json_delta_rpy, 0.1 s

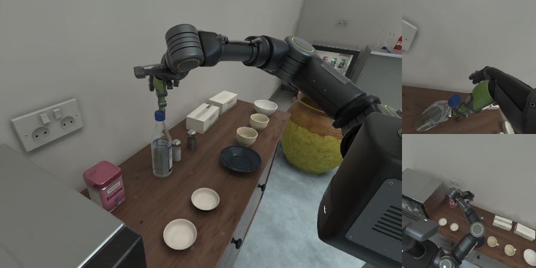R 579 -63 286, 17 -12 -98, 80 -56 21, 80, tips 22 2 115, 26 98 110, 6 99 114, -12 47 66, -27 44 60. Camera 211 369 527, 39 -75 -54, -86 -50 6

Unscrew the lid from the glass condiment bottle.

{"arm": {"position": {"x": -0.1, "y": 0.0, "z": -0.9}, "rotation": {"roll": 0.0, "pitch": 0.3, "yaw": -0.2}, "grip": 1.00, "thumb": {"thumb_x": -1.8, "thumb_y": 2.4, "thumb_z": -0.3}, "index": {"index_x": 0.0, "index_y": -2.8, "index_z": 0.8}, "middle": {"middle_x": 0.1, "middle_y": -3.9, "middle_z": 0.2}}}
